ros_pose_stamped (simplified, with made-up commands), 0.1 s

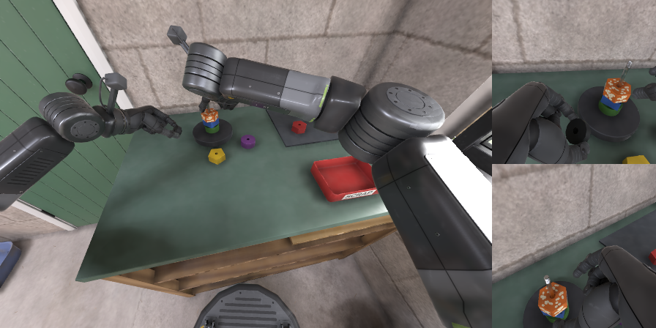R 634 125 147, 38 48 -79, 78 -63 0, 43, tips 16 7 124, 15 86 125, 6 43 74, -10 41 66, -21 39 59. L 563 238 96, 22 -63 -74, -94 -33 0, 18, tips 15 -24 124, 16 -69 125, 6 -45 63, -10 -43 56, -22 -42 51. Base. Head 2 39. Camera 160 6 403, 66 2 -75, 3 -100 0
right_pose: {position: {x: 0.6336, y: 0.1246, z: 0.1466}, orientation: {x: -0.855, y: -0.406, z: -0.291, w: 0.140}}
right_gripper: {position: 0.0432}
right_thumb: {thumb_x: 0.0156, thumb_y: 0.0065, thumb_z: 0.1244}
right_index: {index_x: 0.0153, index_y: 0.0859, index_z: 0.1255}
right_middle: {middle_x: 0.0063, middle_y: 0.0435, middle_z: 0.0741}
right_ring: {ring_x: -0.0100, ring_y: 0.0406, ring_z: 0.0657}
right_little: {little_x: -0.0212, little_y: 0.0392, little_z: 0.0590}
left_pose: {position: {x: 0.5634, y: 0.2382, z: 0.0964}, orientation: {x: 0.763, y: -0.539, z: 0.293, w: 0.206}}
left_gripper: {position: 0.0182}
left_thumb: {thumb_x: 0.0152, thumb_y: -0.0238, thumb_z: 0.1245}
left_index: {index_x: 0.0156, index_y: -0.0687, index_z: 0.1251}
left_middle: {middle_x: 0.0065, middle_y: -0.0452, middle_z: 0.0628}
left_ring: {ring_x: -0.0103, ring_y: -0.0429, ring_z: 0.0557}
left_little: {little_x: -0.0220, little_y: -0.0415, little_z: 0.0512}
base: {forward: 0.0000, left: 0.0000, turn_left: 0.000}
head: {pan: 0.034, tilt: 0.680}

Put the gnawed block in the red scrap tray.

right_pose: {position: {x: 0.6388, y: 0.1309, z: 0.1472}, orientation: {x: -0.854, y: -0.407, z: -0.293, w: 0.140}}
right_gripper: {position: 0.0429}
right_thumb: {thumb_x: 0.0155, thumb_y: 0.0067, thumb_z: 0.1245}
right_index: {index_x: 0.0154, index_y: 0.0856, index_z: 0.1255}
right_middle: {middle_x: 0.0063, middle_y: 0.0430, middle_z: 0.0736}
right_ring: {ring_x: -0.0100, ring_y: 0.0406, ring_z: 0.0658}
right_little: {little_x: -0.0213, little_y: 0.0393, little_z: 0.0598}
left_pose: {position: {x: 0.5635, y: 0.2378, z: 0.0966}, orientation: {x: 0.763, y: -0.538, z: 0.293, w: 0.206}}
left_gripper: {position: 0.0030}
left_thumb: {thumb_x: 0.0153, thumb_y: -0.0348, thumb_z: 0.1223}
left_index: {index_x: 0.0170, index_y: -0.0574, index_z: 0.1224}
left_middle: {middle_x: 0.0065, middle_y: -0.0445, middle_z: 0.0624}
left_ring: {ring_x: -0.0106, ring_y: -0.0424, ring_z: 0.0560}
left_little: {little_x: -0.0214, little_y: -0.0417, little_z: 0.0520}
base: {forward: 0.0002, left: 0.0000, turn_left: 0.000}
